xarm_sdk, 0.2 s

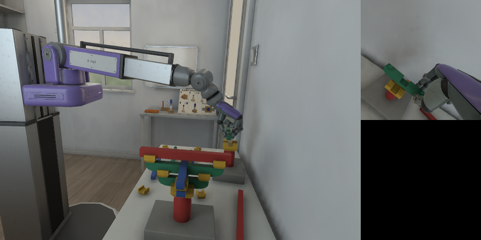R 765 -281 935, 3 5 -100, 98 -19 2, 11, tips 15 34 122, 24 60 122, 6 60 123, -8 29 64, -17 31 56. Base. Camera 539 -983 1149, 5 97 -23, 100 -5 4
arm.set_servo_cartesian([765.3, -281.3, 934.8, 178.9, -3.1, 79.1])
arm.set_gripper_position(101)
arm.move_thumb(15.3, 34.0, 121.6)
arm.move_index(23.9, 60.5, 122.4)
arm.move_middle(6.4, 59.6, 122.6)
arm.move_ring(-8.0, 28.6, 64.1)
arm.move_little(-16.9, 31.4, 55.9)
base.move(0.0, 0.0, 0.0)

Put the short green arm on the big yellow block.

arm.set_servo_cartesian([777.0, -278.1, 930.0, 178.9, -1.5, 78.8])
arm.set_gripper_position(0)
arm.move_thumb(17.4, 50.5, 114.8)
arm.move_index(22.4, 52.3, 120.5)
arm.move_middle(6.0, 50.3, 118.6)
arm.move_ring(-8.2, 28.7, 62.6)
arm.move_little(-16.1, 31.1, 57.5)
base.move(0.0, 0.1, 0.0)
